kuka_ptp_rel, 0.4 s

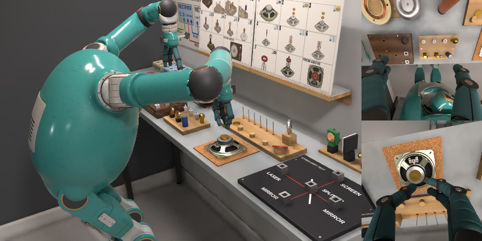R joints 102 92 -68 128 102 -87 -28, 399 -268 917, 0 0 -100, 2 100 0, 21, tips 0 -20 146, 12 18 147, -12 19 147. L joints 124 60 -60 121 -63 101 3, 361 90 1043, -1 0 -100, 0 -100 0, 126, tips 0 75 145, 12 -74 147, -12 -74 147. Torso joints 397. Base. Camera -201 -1517 1527, 31 87 -39, 92 -37 -10

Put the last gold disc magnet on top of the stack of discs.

R: PTP_REL {A1 3.63, A2 -8.82, A3 -3.40, A4 -5.86, A5 -1.57, A6 -0.46, A7 18.86}
R: GRIP(21.6)
L: PTP_REL {A1 0.18, A2 0.00, A3 0.08, A4 -0.02, A5 0.12, A6 0.09, A7 0.08}
